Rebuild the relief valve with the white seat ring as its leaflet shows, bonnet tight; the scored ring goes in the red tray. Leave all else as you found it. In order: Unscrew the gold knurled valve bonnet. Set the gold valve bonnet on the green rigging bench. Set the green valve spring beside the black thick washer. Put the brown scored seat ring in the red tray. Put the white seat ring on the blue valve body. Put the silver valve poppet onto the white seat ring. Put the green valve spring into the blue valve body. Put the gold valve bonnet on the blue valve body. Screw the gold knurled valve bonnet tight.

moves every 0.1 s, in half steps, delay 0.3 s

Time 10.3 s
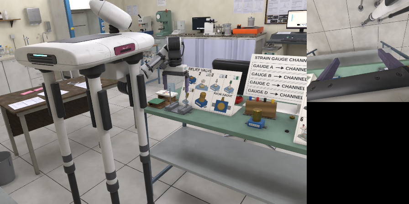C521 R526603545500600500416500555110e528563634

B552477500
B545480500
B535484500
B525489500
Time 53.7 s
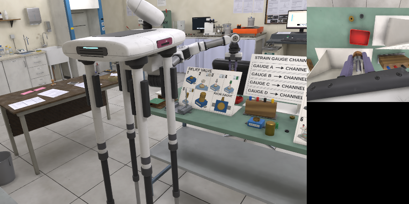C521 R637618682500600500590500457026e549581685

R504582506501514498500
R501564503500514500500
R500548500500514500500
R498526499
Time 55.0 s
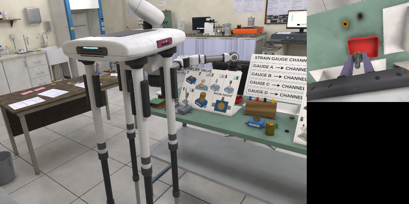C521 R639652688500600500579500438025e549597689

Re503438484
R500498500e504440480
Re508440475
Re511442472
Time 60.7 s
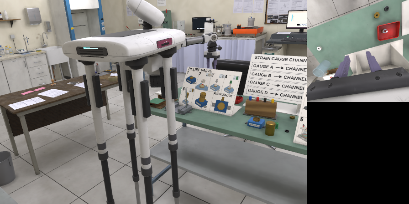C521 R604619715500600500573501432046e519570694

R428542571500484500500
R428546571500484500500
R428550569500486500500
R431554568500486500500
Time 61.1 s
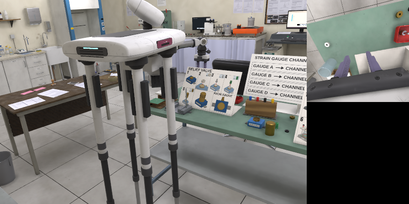C521 R588628731500600500580500440046e506574697

R434558564502486501500
R437564563502486501500
R440570558500486500500
R444574553500486500500
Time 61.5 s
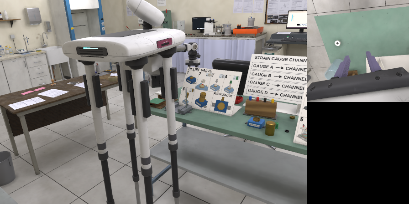C521 R573639746500600500586500450046e496580699

R456578544502486501500
R468578533502486501500
R481572519500486500500
R491562508500486500500
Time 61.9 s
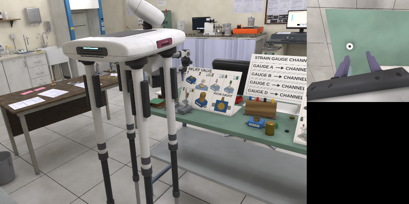C521 R561654758500600500591500459046e491588701

R497538503
hold
hold
hold
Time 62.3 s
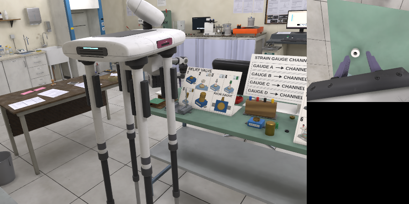C521 R557669762500600500595500468046e491597702

R492514499500498500500
R485526499
R487530500
R497524501
hold
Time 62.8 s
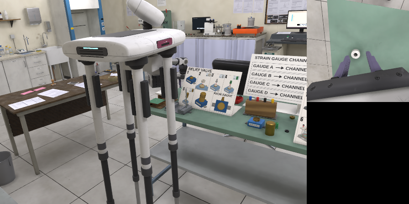C521 R556670762500600500595500469046e491598702

R500504500
hold
R500500500500500500477
hold
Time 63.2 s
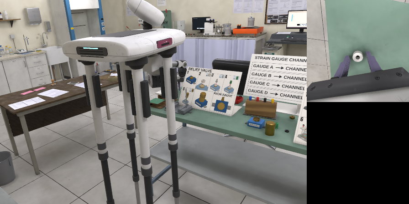C521 R555675762500600500595500469046e490600702

hold
hold
hold
hold
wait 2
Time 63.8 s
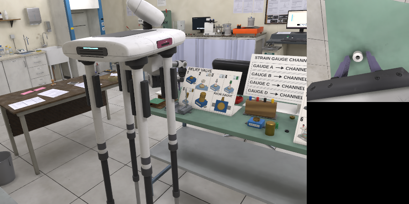C521 R555675762500600500595500469046e490600702

R500500500500500500496
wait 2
R501468498500496500500
R501434496500494500500
R505406491500492500500
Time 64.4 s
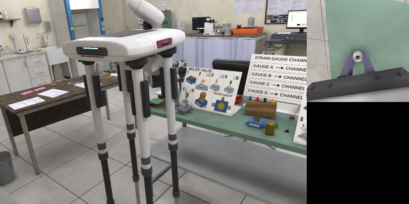C521 R555675762500600500595500469025e490600702

R508398482500492500500
R513394473500492500500
R518396464498494499500
R523398455498494499500
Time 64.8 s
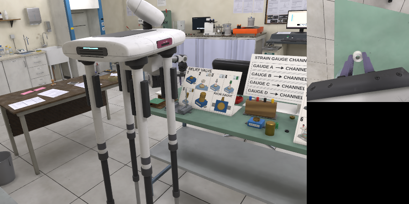C521 R556660761500600500597500474025e489594701

R526404448500492500500
R529412438500492500500
R533416433498492499500
R535422427498492499500
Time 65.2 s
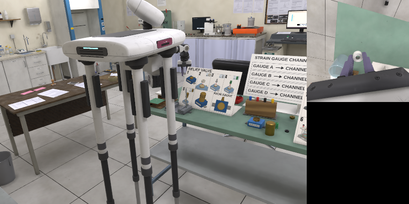C521 R560638752500600501598500479025e487581698

R539430422500494500500e506478494
R541436417499494502500e509488497
R543442415497492501500e516474491
R544450412498492499500e519478494
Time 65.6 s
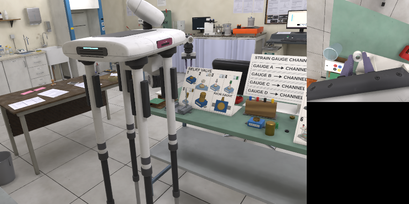C521 R567620737500600501599500485025e487570695

R546456408500494500500e523492499
R546462406500494500500e528488497
R547468404498492499500
R550474401498492499500e539488498
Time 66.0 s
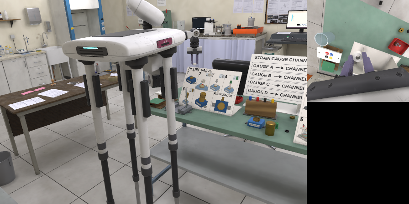C521 R576608718500600501599500490025e490566693

R551480399500494500500e547502503
R550490401500494500500e551498500
R548496400498492499500e553490494
R549500398498492499500e561506499
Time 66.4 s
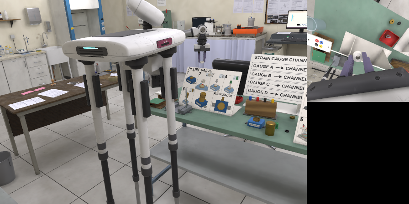C521 R586602697500600501600500495025e497563692

R549508398500494500500e566510499
R550518401500494500500e566500491
R550522401500492500500e573508491
R548524400498492499500e579522491
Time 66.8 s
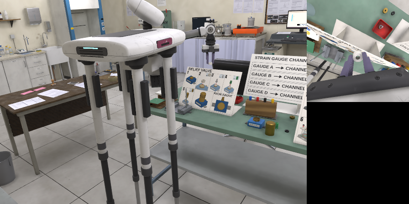C521 R597601675500600500600500501025e508563692

R548528402498494499500e577514484
R547534404500494500500e574502474
R547536404500492500500e575504470
R547538404501492498500e583530473
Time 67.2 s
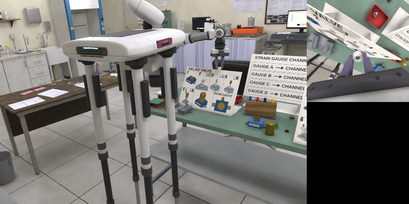C521 R607606653500600500600500506025e524565690

R546540406501492498500e584534469
R546546408500494500500
R546546408498494499500
R544548407498492499500
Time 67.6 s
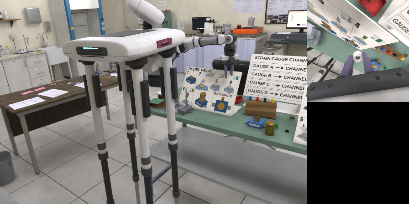C521 R617614632500600501599500512025e542567684

R543552409501492498500
R544554413501492498500
R544556413500494500500
R541562415498494499500
